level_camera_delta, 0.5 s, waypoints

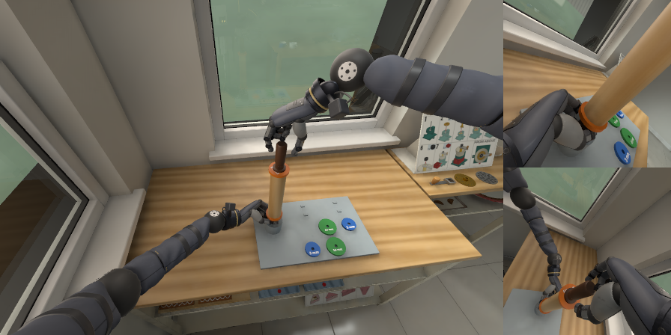R 78 334 406, 0 100 0, -97 0 25, 28, tips 15 17 124, 15 76 126, 6 44 74, -10 40 66, -22 39 59. L 87 651 401, 90 33 -28, -30 1 -95, 5, tips 17 -32 124, 16 -59 125, 7 -45 63, -10 -43 56, -22 -42 51. Base. Camera 726, 0 70 71, 100 0 0

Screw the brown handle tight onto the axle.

R500501501499381499501t500499500m500500500r500500500l500500500 L500500500500500500495t499485495i501512496m500500500r500501501l500500500 B500500500
